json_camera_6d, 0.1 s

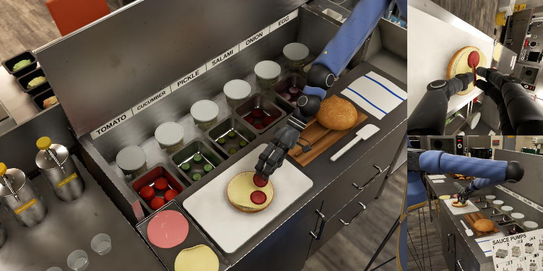R 204 124 1407, -51 85 14, -48 -15 -86, 2, tips 0 -13 177, 15 11 178, -15 12 178. Base. Camera 1369, -7 -64 -77
{"arm": {"position": [0.204, 0.124, 1.407], "rotation": [0.711, 0.510, -0.484, -0.480, -0.151, -0.864], "gripper": 0.002, "thumb": [0.000, -0.013, 0.177], "index": [0.015, 0.011, 0.178], "middle": [-0.015, 0.012, 0.178]}, "base": [0.000, 0.000, 0.000]}

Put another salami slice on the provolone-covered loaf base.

{"arm": {"position": [0.206, 0.134, 1.421], "rotation": [0.713, 0.510, -0.481, -0.476, -0.151, -0.866], "gripper": 0.000, "thumb": [0.000, -0.012, 0.177], "index": [0.015, 0.010, 0.179], "middle": [-0.015, 0.011, 0.178]}, "base": [0.000, 0.000, 0.001]}
